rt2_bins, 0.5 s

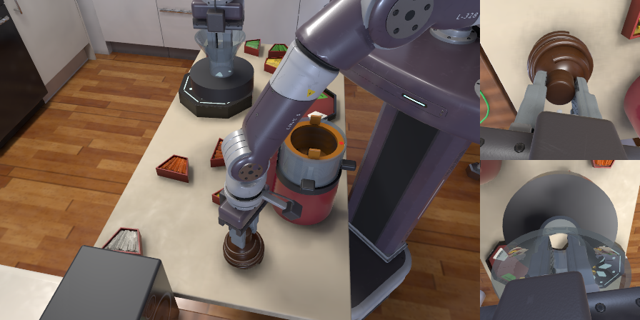R 360 -259 304, -1 0 -100, 76 -66 -1, 18. L 492 7 84, 0 0 -100, -94 -33 0, 31. Base. Camera 709 297 678, -40 -56 -72, -81 58 0

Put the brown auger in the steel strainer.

0 128 128 128 128 128 128 195 126 128 201 128 128 128 198 128 128 128
